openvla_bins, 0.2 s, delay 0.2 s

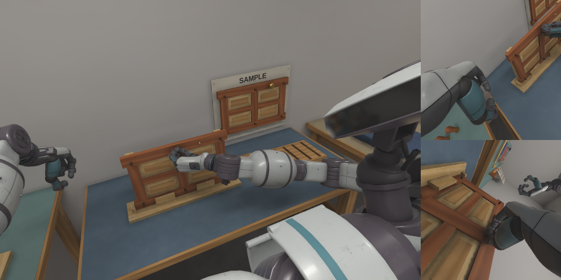R -126 51 1015, -39 -42 82, -91 27 -30, 0, tips 21 50 153, 34 70 155, 9 67 154. L -472 139 795, 8 86 50, 8 50 -86, 12, tips 24 -36 133, 26 -81 135, 9 -55 93. Base. Camera 1610, -9 -86 -50

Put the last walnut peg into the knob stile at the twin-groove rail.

128 128 128 128 128 128 41 128 128 128 128 128 128 128 128 128 128 128 128 128 128 128 24 128 128 128 128 128 128 128 128 128 128 128 128
